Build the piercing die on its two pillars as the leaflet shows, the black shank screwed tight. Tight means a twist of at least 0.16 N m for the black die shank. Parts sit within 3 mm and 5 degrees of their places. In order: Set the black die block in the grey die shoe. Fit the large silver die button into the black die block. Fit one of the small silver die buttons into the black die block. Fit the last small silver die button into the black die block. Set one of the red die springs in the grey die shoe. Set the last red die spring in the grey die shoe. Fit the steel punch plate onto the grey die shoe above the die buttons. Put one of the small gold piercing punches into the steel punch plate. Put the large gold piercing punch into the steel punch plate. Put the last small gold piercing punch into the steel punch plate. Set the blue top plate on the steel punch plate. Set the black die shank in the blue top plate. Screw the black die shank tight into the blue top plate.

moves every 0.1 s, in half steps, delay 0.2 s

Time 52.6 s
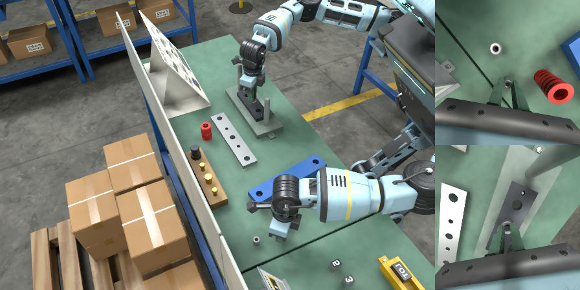C548 R515723512499600499553501585013e570658567 L526733372499600500539500592018e603671367

R502538501
R501540503
R501536503
R501530503
R501520503
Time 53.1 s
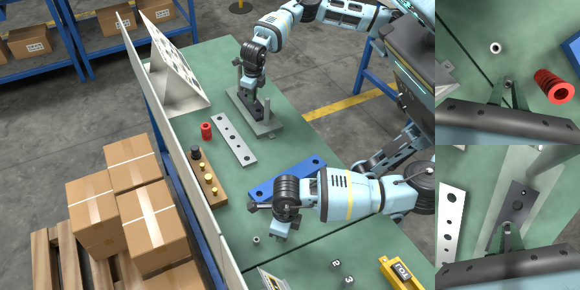C548 R516725512498600499553502585013e569659567 L526733372499600500539500592019e603671367

R501512503e500498500
R501508503e500496500
Re500500500
R499508502
hold
hold
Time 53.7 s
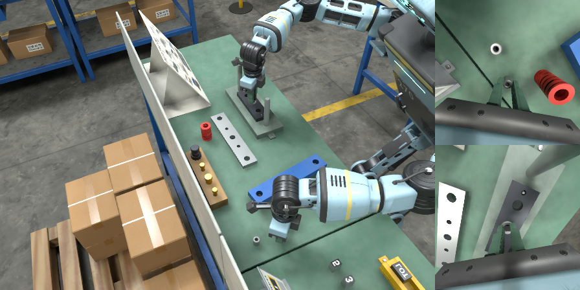C548 R516725512499600499553501585014e569658567 L526733372499600500539500592019e603671367

R501480498 L501476503
R503452490501504498500 L504450508
R509428467500514500500 L514432521500504500500
R517422449500522500500 L527430534501506498500e518456483
R520422439500524500500e499454458 L532432542501508498500
R521424437500526500500 L534440545501508498500
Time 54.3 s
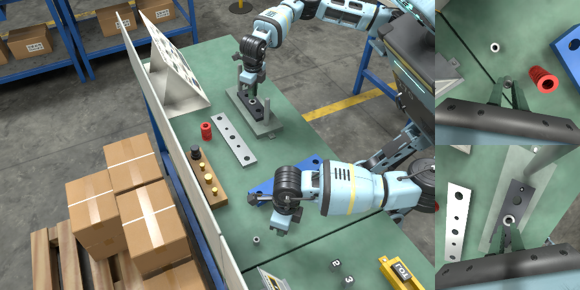C548 R516716509500600499557501582014e570655565 L527724374499600500540500592019e605667365

R520430433500526500500 L530456543501506498500
R521442429501528498500 L527474534500504500500
R522464425501530498500 L515488520500504500500
R523484423500532500500 L504496508
R521510429500530500500 L501500503
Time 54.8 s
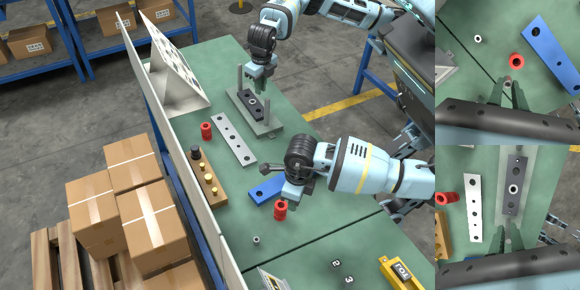C548 R522696492500600500575500566014e570644552 L536710385500600500545500589019e609658361

R519534437500528500500
R517562449500522500500e493516462 L500500500
R513578460500516500500
R509574471500510500500
R506558481500506500500
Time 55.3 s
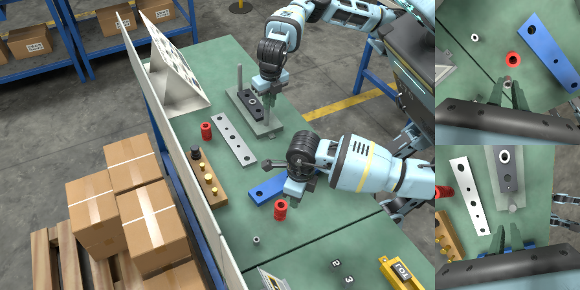C548 R527701474500600500590500544014e568644538 L536710386500600500546500589019e610658361

R503532490500504500500
hold
R500500500
hold
hold
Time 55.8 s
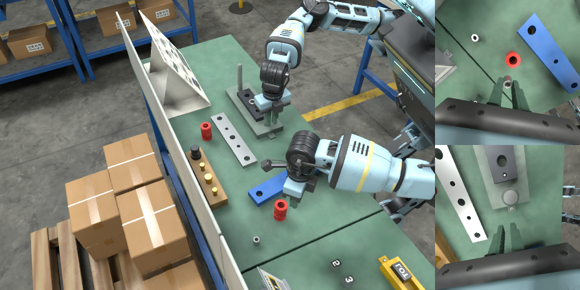C548 R529714469500600500592500539014e567650535 L536710386500600500546500589019e609658361

B500499501
R500500500 B501496502
B503491504
B504485507
B505480510
B506476512
B507473513
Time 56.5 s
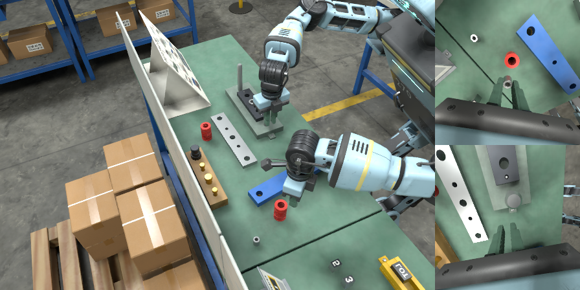C548 R528714470500600500592500539014e565650537 L536710387500600500546500589019e609658364

B508470515
B509467516
B509465517
B509464518
B510463519
